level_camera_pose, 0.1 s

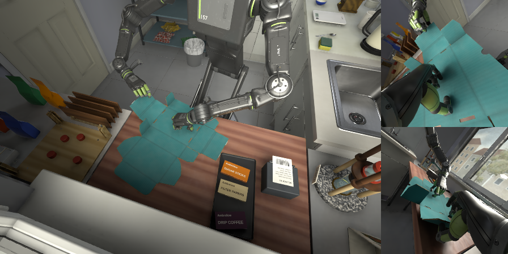R -234 706 657, 36 84 -40, 57 -54 -61, 30, tips 16 16 107, 16 78 108, 6 44 74, -10 40 66, -22 39 60. L -48 770 511, -2 100 -1, 90 1 -44, 29, tips 15 -16 107, 16 -77 107, 6 -44 74, -10 -40 66, -21 -39 60. Base. Camera 770, -1 83 55, 100 1 0
R441677414536584460557446439030t500500500i500500500m500500500r500500500l500500500 L488693378498600499590501456029t500500500i500500500m500500500r500500500l500500500 B500500500

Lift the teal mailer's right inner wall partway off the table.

R447667409539582459558443441029r500500501l500501500 L489696378497600500589503455031t498502502m499500500r500500501
